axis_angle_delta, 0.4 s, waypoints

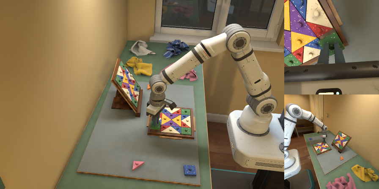R 568 128 69, -1 0 -100, 42 91 0, 12. Base. Camera 522 1093 925, 10 -81 -58, -99 -13 2

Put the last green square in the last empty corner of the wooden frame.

position: -0.3 -0.1 -1.8; gripper: 0.8
base: 0.0 0.0 0.0
